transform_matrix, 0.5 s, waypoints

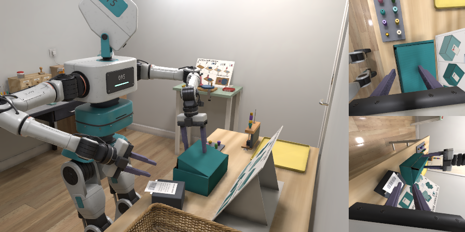R 450 -237 152, 45 74 -51, 26 43 86, 37. L 503 67 120, 17 0 -99, 99 -1 17, 79. Base. Camera 977 -1058 691, -44 84 -32, 88 47 2
right matrix: -0.853 0.265 0.449 0.450 0.522 0.432 0.736 -0.237 0.000 0.862 -0.507 0.152; gripper: 0.037
left matrix: 0.005 0.986 0.169 0.503 1.000 -0.005 0.000 0.067 0.001 0.169 -0.986 0.120; gripper: 0.079
base: 0.000 0.000 0.000

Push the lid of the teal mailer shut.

right matrix: -0.807 0.235 0.542 0.402 0.577 0.113 0.809 -0.261 0.128 0.965 -0.227 0.136
left matrix: 0.010 1.000 0.015 0.497 1.000 -0.010 0.000 0.067 0.000 0.015 -1.000 0.106
